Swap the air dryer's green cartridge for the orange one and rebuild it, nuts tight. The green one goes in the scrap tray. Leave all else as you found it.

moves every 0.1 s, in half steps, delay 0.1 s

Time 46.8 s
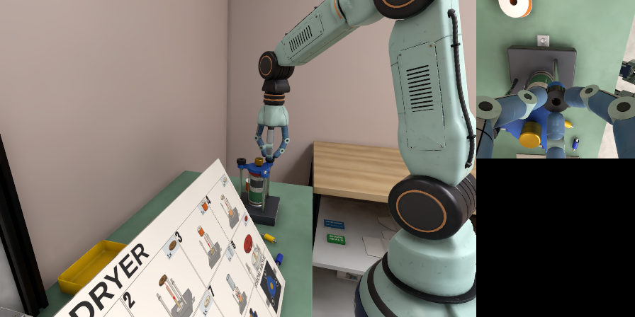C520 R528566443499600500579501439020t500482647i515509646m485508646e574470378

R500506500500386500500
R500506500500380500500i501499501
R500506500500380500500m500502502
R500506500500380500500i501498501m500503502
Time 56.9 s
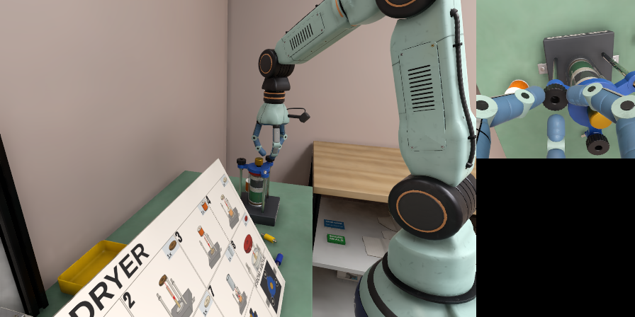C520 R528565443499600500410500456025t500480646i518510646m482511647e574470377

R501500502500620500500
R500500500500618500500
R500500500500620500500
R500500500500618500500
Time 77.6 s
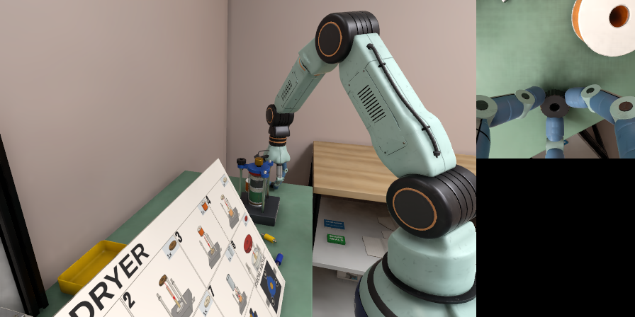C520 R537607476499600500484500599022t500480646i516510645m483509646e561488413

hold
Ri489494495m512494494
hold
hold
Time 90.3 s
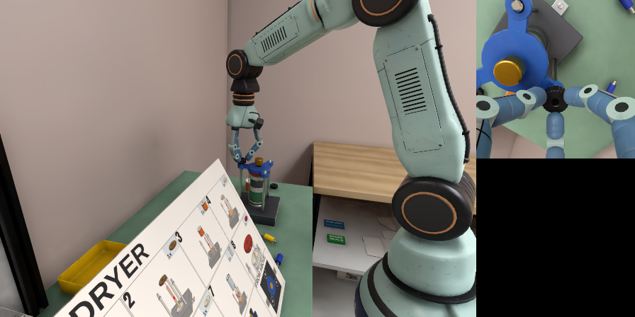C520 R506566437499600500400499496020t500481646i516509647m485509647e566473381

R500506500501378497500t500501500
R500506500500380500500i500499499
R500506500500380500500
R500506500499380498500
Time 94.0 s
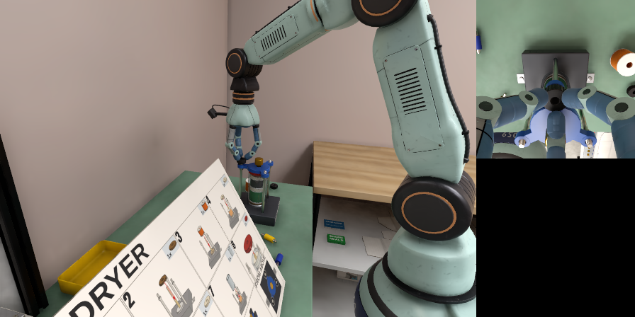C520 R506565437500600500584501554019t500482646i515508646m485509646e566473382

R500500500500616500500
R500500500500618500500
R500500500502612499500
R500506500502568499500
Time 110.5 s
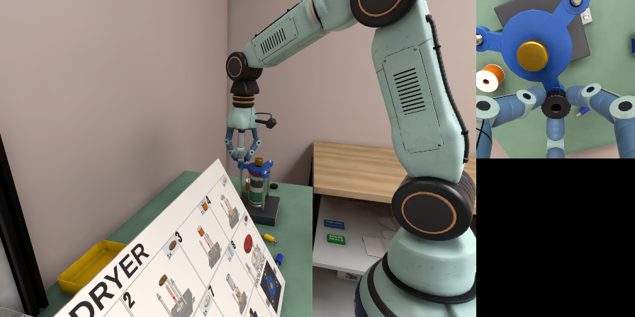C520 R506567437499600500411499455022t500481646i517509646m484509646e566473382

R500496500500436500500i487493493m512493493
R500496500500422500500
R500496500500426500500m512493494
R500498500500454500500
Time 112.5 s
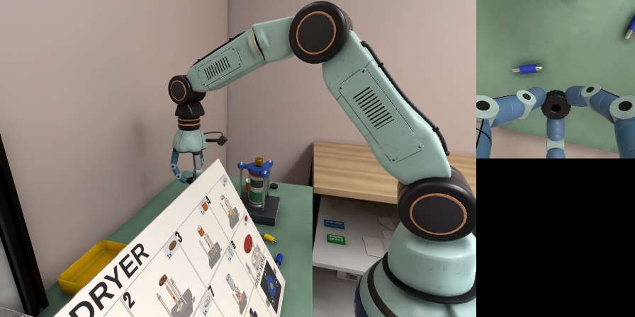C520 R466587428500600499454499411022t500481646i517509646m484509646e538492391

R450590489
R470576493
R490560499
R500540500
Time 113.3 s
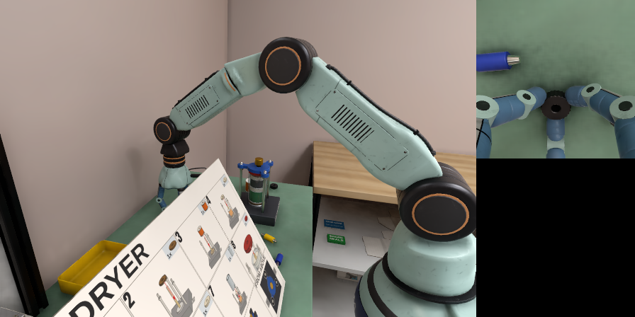C520 R459607427499600500455500411022t500481646i517509646m484509646e528503394

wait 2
R500500500
Rt500507497i490495495m509494495
Rt500502499i497498499m503498499
Rt500499500i501500500m499501500
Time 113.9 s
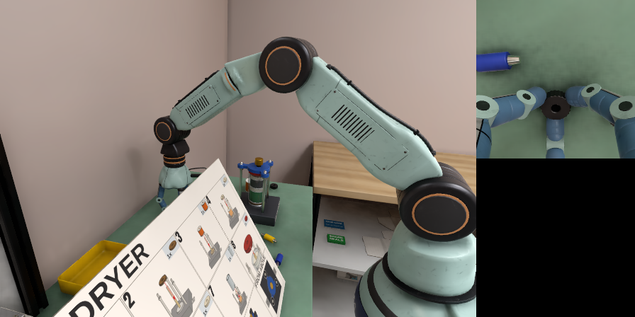C520 R459607427499600500455500411024t500480646i517510646m483509646e528503394

Rt500497500i503501500m497502500
Rt500495500i504502500m496502500
Rt500492500i506504500m494504500
Rt500495500
Rm497502500
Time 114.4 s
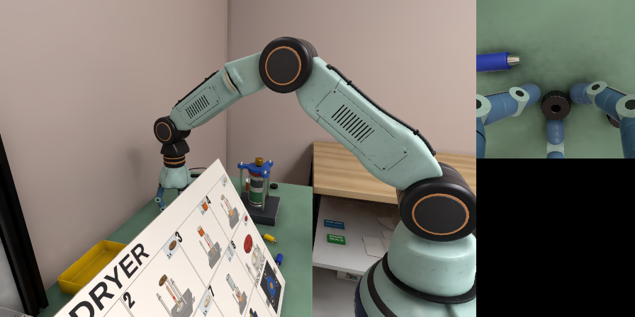C520 R459607427499600500455500411038t500473646i523513646m477513646e528503394

hold
hold
R500484500
R503466501
R511442503500502500500
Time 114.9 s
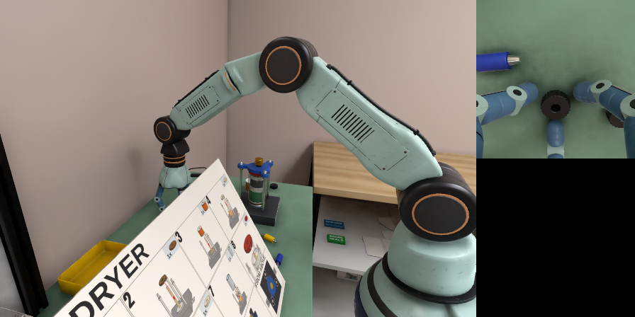C520 R459606427499600500455500411040t500473646i524514646m476514646e529502394

R523426502500504500500t500502500i497499500m502499500
R543412504500508500500i496498499m504498499
R559406508500512500500i498499500m502499500
R567402510499512498500t500504499i495497498m506497498
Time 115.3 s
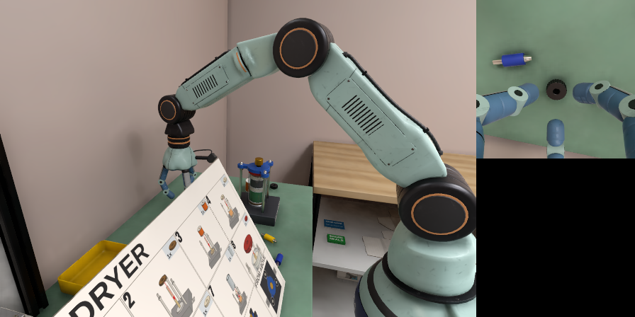C520 R466588427499600500451500413035t500474646i522513646m478513646e540490390

R569400509499512498500t500499500i501500500m499500500
R572402509499514498500t500504499i495497498m505497498
R577410511499514498500t500499501i502501501m498501501
R590428512499514498500
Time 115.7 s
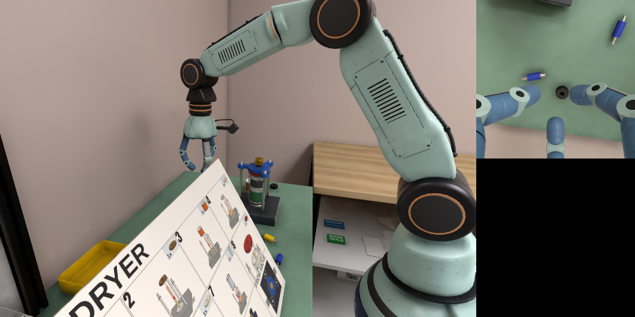C520 R482567429498600500443499418029t500477646i519511645m481511645e555478385

R605450513501514497500
R614472513501514497500i501501501
R614488513499512498500
R597498512499510498500
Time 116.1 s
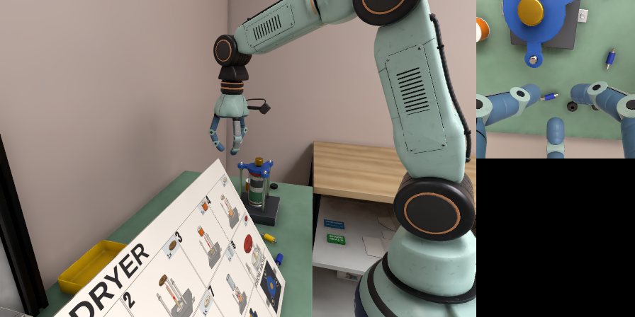C520 R501557432498600500436499424033t500475647i521512646m479512646e567472379

R575508510501508497500
R545528505501506497500
R520544502
R507544500
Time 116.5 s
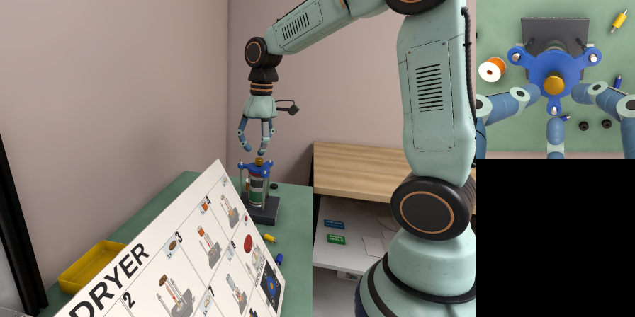C520 R518560434498600500431499428034t500475647i522513647m479512646e575469374

R503530501t500505500i495497500m504498500
R500514500i491495500m508495500
R500504500t500505500i496497500m504498500
Rt500505500i495497500m504498500
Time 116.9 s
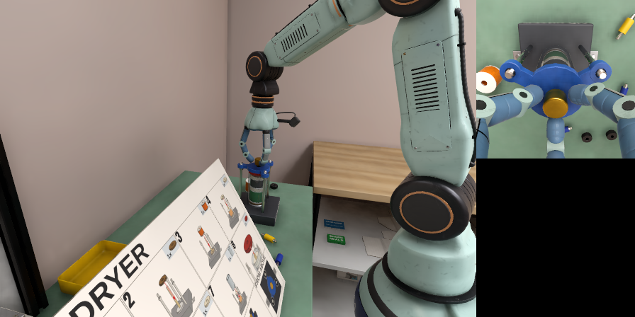C520 R519566434499600500431499428026t500479647i518511647m482510646e574470375

Rt500501500i499499500m501500500
Rt500504498i492495497m507496497
Rt500509495i487492492m513492493
Rt500512494i483490490m517490491
Rm516491491
R500500500
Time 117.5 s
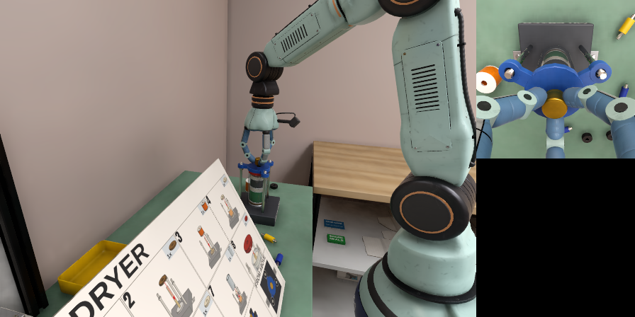C520 R519567434499600500431500428018t500482646i514508646m485508646e574470375

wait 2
R500486500
R498470501
R491458508
R480458517
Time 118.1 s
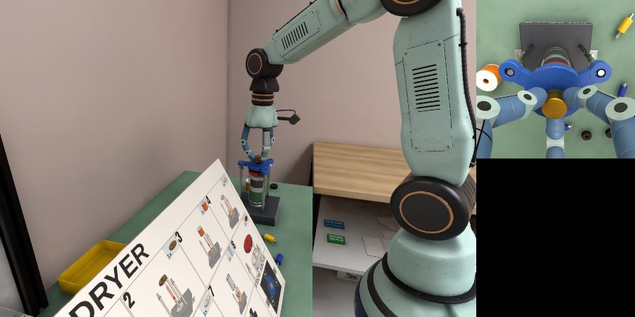C520 R518564434499600500431500428018t500482646i514508646m485508646e575469375

R460474534
R439490550
R423500562
R414504570
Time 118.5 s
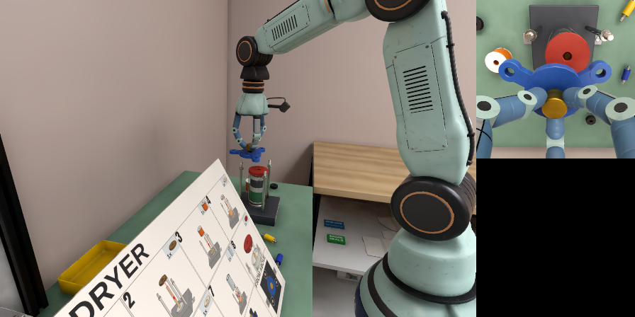C520 R508558442499600500431500428018t500482646i514508646m485508646e565474384

R414520570
R418542565
R436570552
R453594539
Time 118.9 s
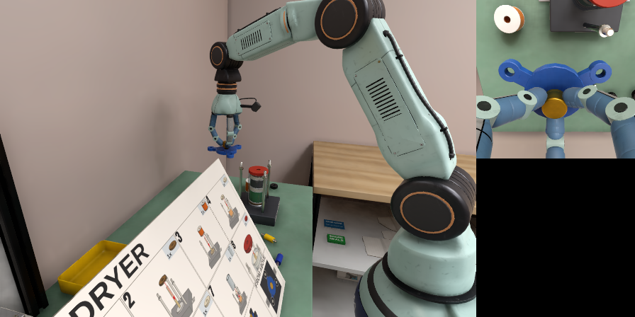C520 R490564457500600500431500428018t500482646i514508646m485508646e550486399

R464606529
R468608525
R475604520
R481592514
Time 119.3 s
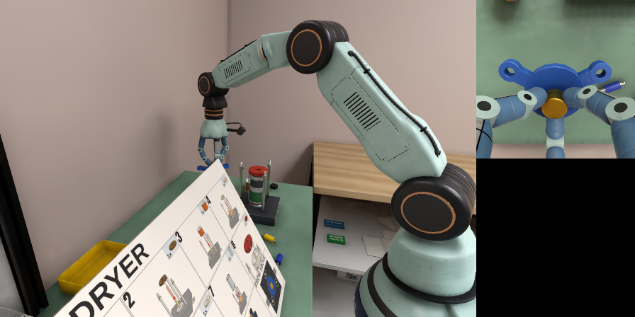C520 R483584463500600500431500428018t500482646i514508646m485508646e543495406

R490572506500500500500
R498552501
R502532499
R502520499
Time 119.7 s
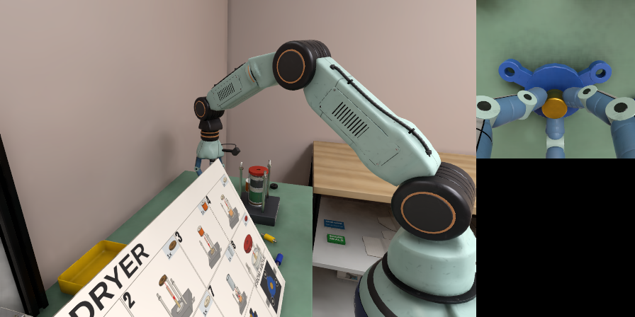C520 R480600465500600499431500428018t500482646i514508646m485508646e538503410

hold
R500504500
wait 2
Rt500506497i492495496m507495496
Rt500501500i499500500m501500500
Rt500498500i502501500m498501500
Rt500496500i503502500m497502500
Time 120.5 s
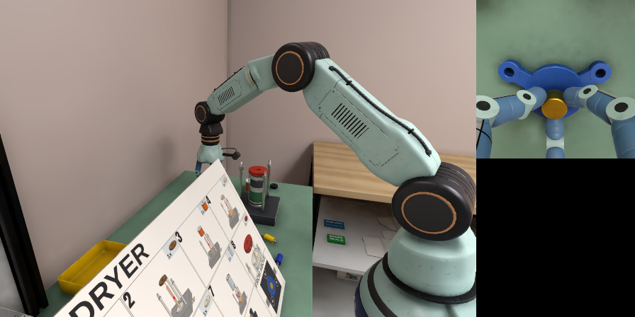C520 R481603465500600500431500428021t500481646i515509647m484509646e538504411

Rt500494500i507504500m495503500
Rt500494500m495503500
Rt500498500
Ri501501500
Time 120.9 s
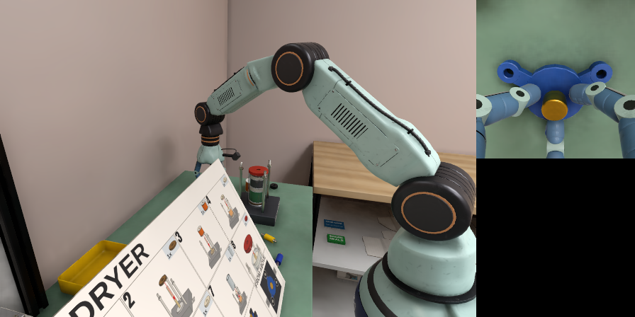C520 R481603465500600500431500428033t500475646i521512647m479512646e538504411

hold
hold
R500484500
R500464500500502500500t500493501i506503500m494504501
R505438497500508500500t500482501i516509500m485509501
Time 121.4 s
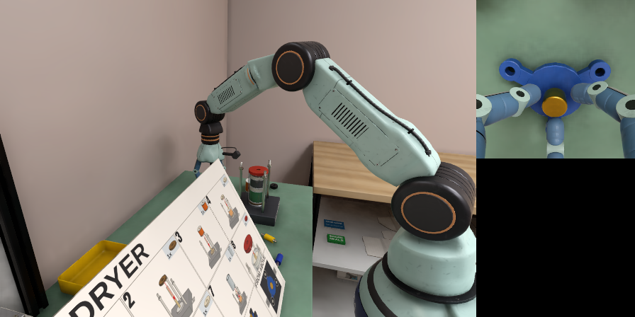C520 R480601465500600500431500428034t500475646i522513647m478512646e538503410

R513420490500518500500t500483500
R528404478500534500500m490506500
R541396467500548500500
R545396462500552500500
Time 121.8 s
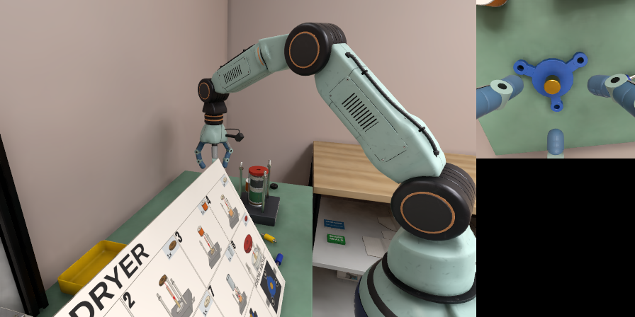C520 R485582462499600500418499443069t500458646i537521647m464521647e543494405

R547402461499552498500
R553424457499550498500
R564448448497550499500
R578472437497552499500
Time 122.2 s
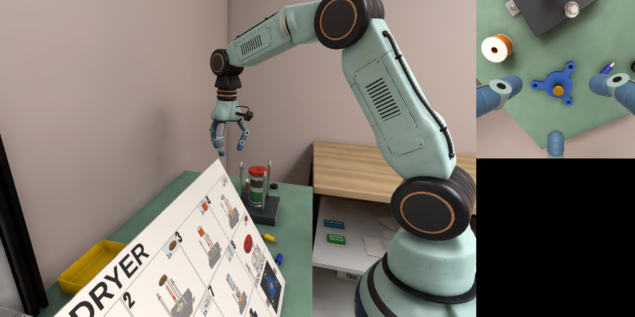C520 R496564452499600501403499478070t500457646i538522647m463522647e555482394

R586488430499552498500
R581496433499546498500
R570502442499540498500
R548524460499528498500
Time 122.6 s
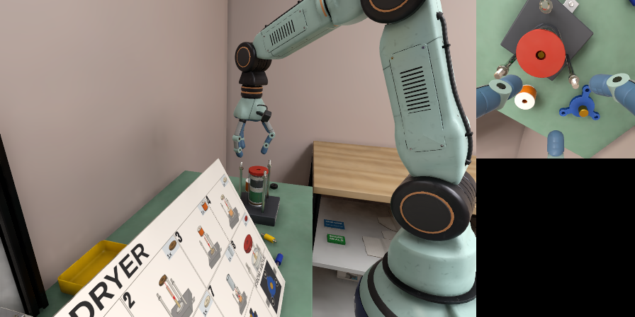C520 R515561437499600501401498517070t500457646i538522647m463522647e572470377

R528546478499516498500
R511564491
R502570496
R502556499
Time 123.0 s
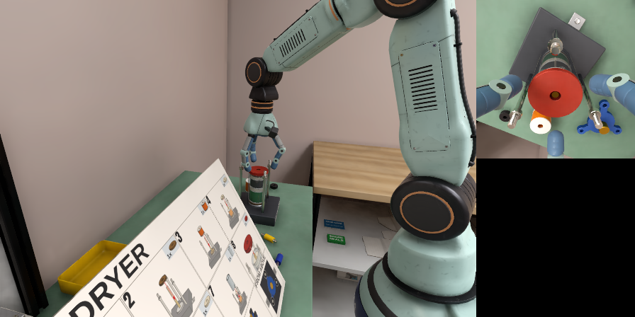C520 R518574434499600500403499524070t500457646i538522647m463522647e571471378

R502534499t500506500i495497500m505497500
R500516500t500501500i498499499m502499499
Rt500505499i493496498m507496498
Rt500505500i496498500m505497500
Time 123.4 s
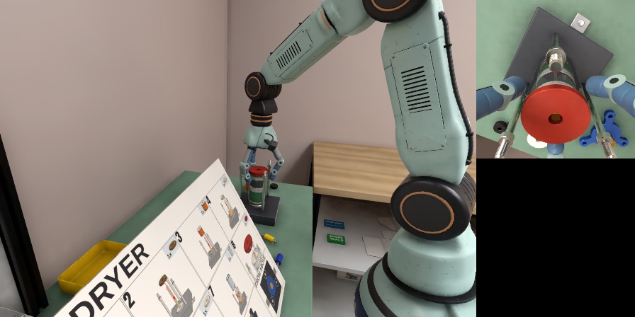C520 R518579434499600500403499524064t500460646i535520646m466520646e570471379

Ri497498501
Rt500504501i497498501m503498501
Rt500499500i496498500m500500501
Rt500503499i496498499m505497499
Rt500508497i491495497m510494496
Rt500512496i487492495m515491494
Rt500511497
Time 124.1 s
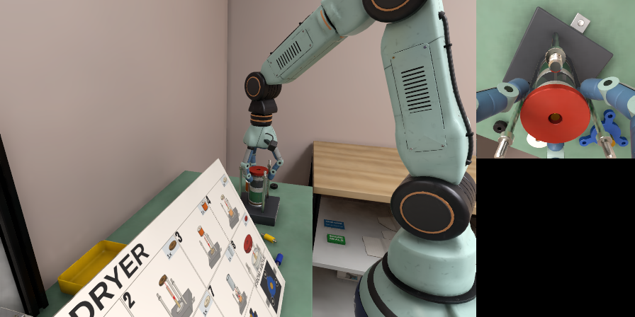C520 R518579434499600500403499524053t500465646i530517646m471517646e570471379

Rm513492496
hold
hold
R500484500
R500464500
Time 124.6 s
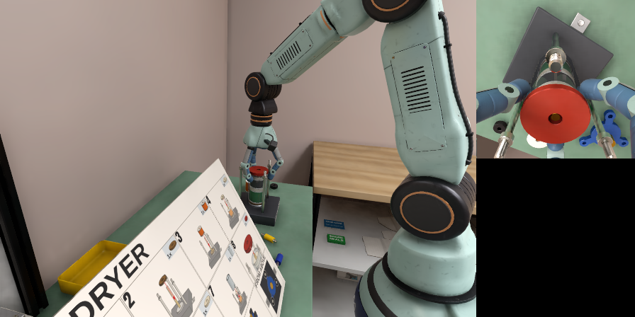C520 R518578434499600500403499524052t500465646i530517646m471517646e570471379

R500438500
R500420500
R498412501
R498412501
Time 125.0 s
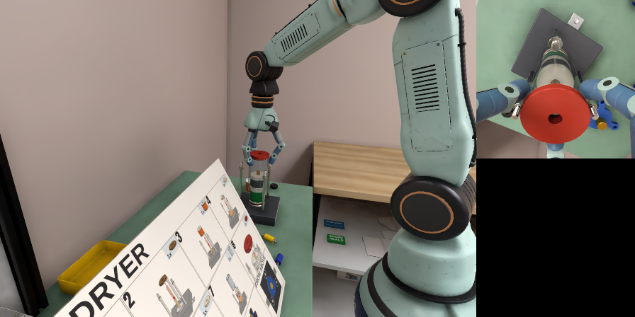C520 R519564434499600500403499524052t500465646i530517646m471517646e574470375

R498414501
R497418499
R485436495
R465458489
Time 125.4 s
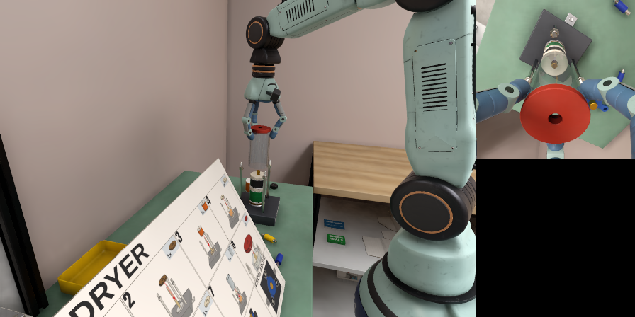C520 R518545433499600501403499524052t500465646i530517646m471517646e578468372

R434480478
R410496469
R394510462
R393524461
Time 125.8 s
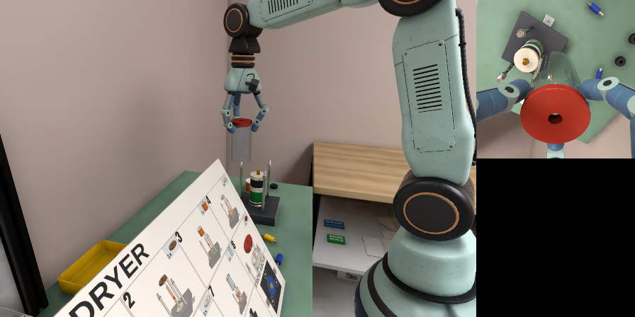C520 R500542427500600500403500524052t500465646i530517646m471517646e570471376

R405556465498500501500
R425586471
R442604479
R453612482
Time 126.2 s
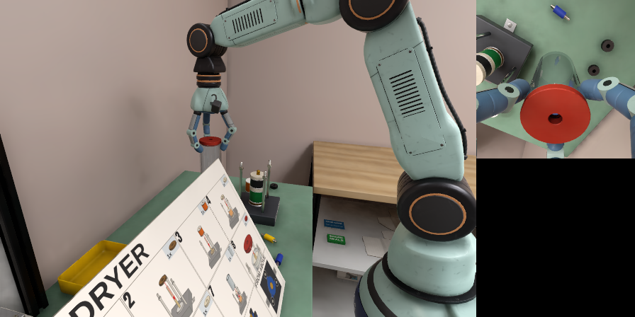C520 R482559421501600500403501524052t500465646i530517646m471517646e557477381

R460614485
R468606487
R483582492
R496562498
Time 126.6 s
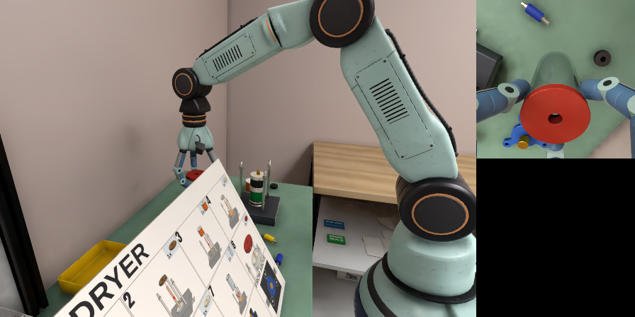C520 R475581418500600500403501524052t500465646i530517646m471517646e547483384

R500540500
R500524500
R500510500
hold
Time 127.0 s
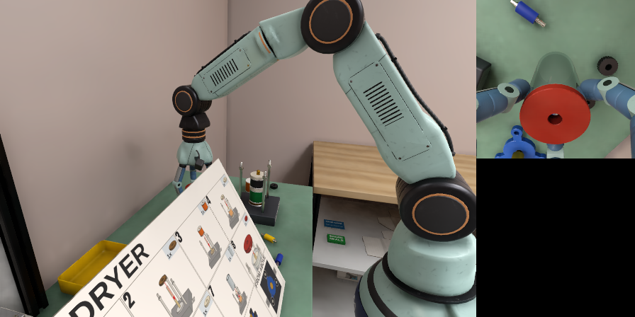C520 R475586418500600500403500524052t500465646i530517646m471516646e545484385

Ri489492496
hold
Rt500508498i491494497m509494497
Rt500503499i497498499m503498499
Rt500499500i501501500m499501500
Rt500497500i502502500m497502500
Rt500495500i504502500m496502500
Rt500493500i506504500m492504500
Rt500496500m494503500
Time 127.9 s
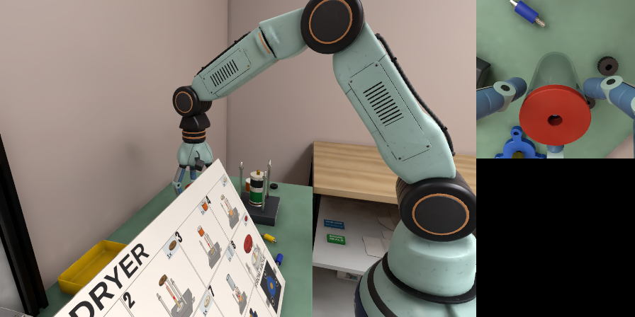C520 R475587418500600500403500524061t500460646i533519646m468518646e545484385

hold
hold
Rt500500501
Ri500500501
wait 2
R500484500
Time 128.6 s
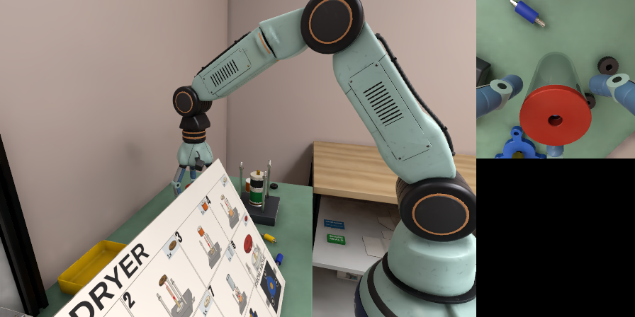C520 R475587418500600500403500524070t500457647i537522647m463521646e545484385

R501466502
R504442502
R512426504t500505500i496497500m504498501
R536426513t500504499i496497499m504498500
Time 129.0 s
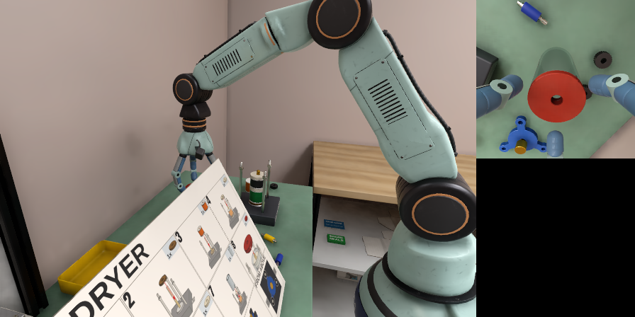C520 R476575418499600500403500524068t500459647i536521647m463521646e549481383

R561434523t500503500i497498500
R586444531t500504499i496498499m504498499
R602454538t500501500i499500500m501500500
R613472540
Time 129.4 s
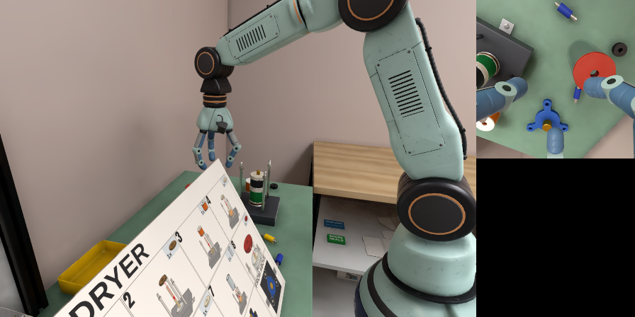C520 R491564424499600500403499524059t500463646i532518646m467519646e559475381

R613488540
R600498536
R582506529
R551530518
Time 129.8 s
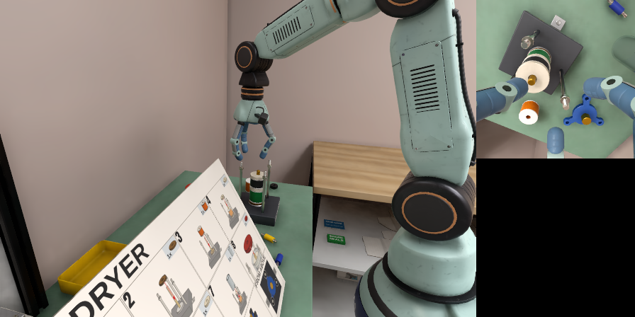C520 R515561432499600500403499524059t500463646i532519646m467519646e574470375

R525558510
R508572505
R503574501
R502556499
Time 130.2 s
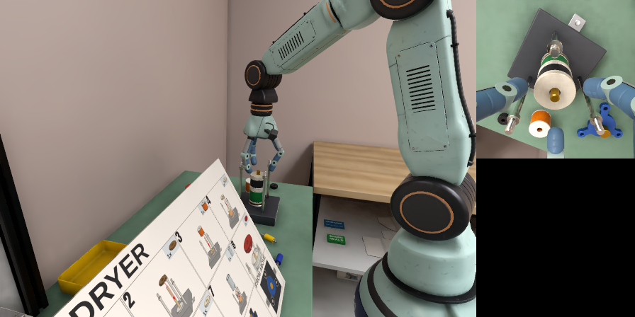C520 R518574434500600499403500524059t500463646i532519646m467519646e572470377

R502536499t500505500i495497500m505497500
R500516500t500511500i490494500m510494500
Rt500501500i499499500m502499500
R500500500t500504499i494496498m506496498
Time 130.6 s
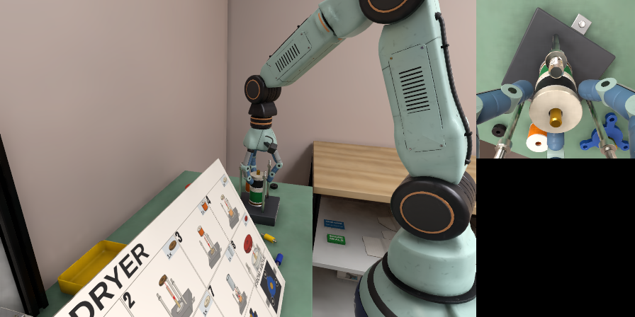C520 R519580434500600500403500524046t500469646i527515647m473515647e569472380

Rt500501500i499500500m501499500
Rt500505499i495497499m505497499
Rt500507498i491495497m509495497
Rt500509497i489493496m511494496
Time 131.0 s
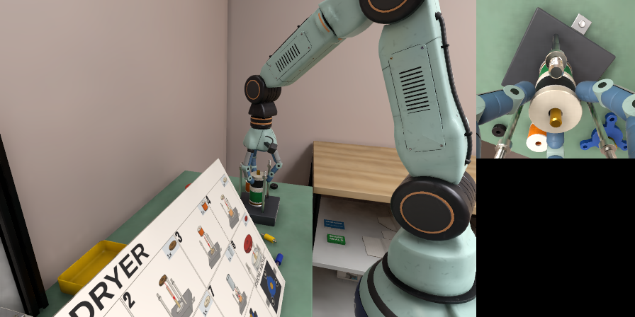C520 R519580434500600500403500524043t500470646i525515646m474514646e569472380

hold
Rt500508498
hold
Ri490495497
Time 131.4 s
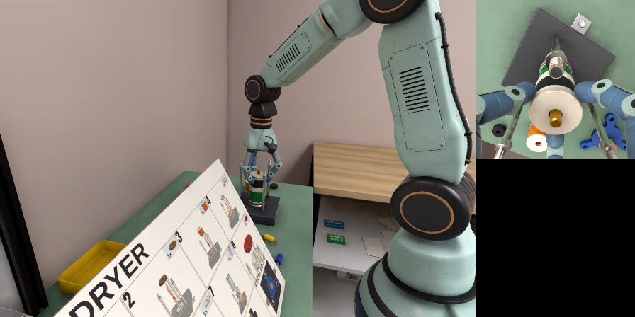C520 R519580434500600500403500524041t500471646i525514646m475514646e569472380

hold
R500498500
R500484500
R500466500
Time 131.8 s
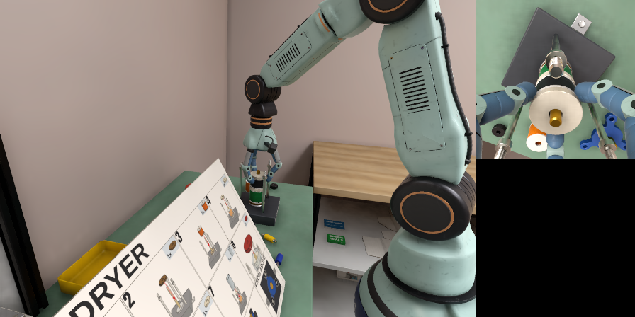C520 R519580434500600500403500524041t500471646i525514646m475514646e569472380

R500444500
R498426501
R502422503
R508432509
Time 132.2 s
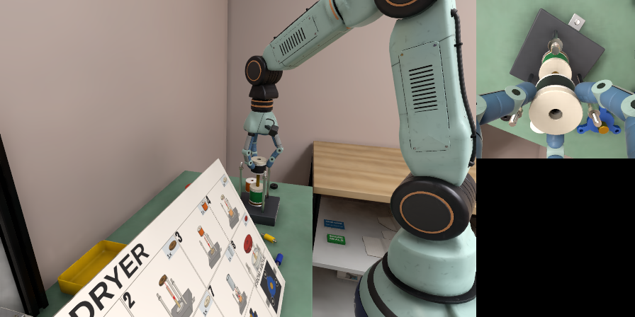C520 R519564434499600500403499524041t500471646i525515646m475514646e574470375

R525458525
R542480545
R562494565
R577502577
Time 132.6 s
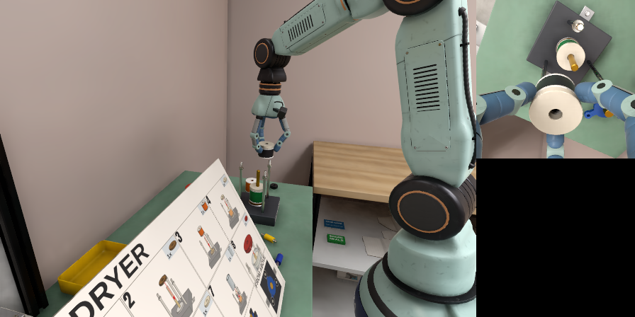C520 R528558443499600500403499524041t500471646i525515646m475514646e575469376

R580520579
R575544575
R563572562i490493496m511495497
R549594547
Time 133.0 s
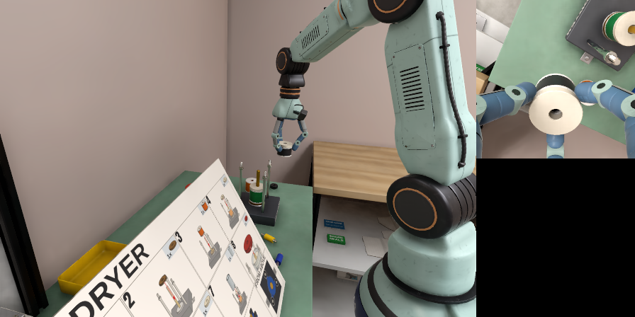C520 R544567459499600499403499524041t500471646i525514646m475514646e574471385

R539606539
R533608534
R522600520
R510590508
